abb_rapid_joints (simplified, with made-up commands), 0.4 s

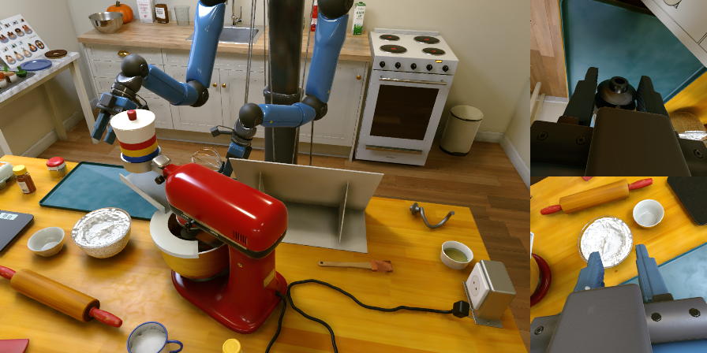R joints 9 20 112 0 -83 0, 662 -303 301, 74 -11 -66, -15 -99 0, 40. L joints -28 3 107 12 -92 133, 444 -28 100, 18 -33 -93, 96 25 9, 47. Torso joints 838. Base. Camera 1364 421 837, -76 -26 -60, -33 94 1
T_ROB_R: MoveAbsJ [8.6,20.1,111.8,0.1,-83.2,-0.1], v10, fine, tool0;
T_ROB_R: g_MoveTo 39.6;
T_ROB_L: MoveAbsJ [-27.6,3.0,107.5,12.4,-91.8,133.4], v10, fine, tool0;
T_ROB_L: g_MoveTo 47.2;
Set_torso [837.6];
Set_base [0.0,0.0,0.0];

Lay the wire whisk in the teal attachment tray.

T_ROB_R: MoveAbsJ [8.6,20.0,112.1,0.1,-83.3,-0.1], v10, fine, tool0;
T_ROB_L: MoveAbsJ [-32.9,9.9,92.6,10.4,-80.7,153.5], v200, fine, tool0;
T_ROB_L: g_MoveTo 37.6;
Set_base [0.0,0.1,0.0];
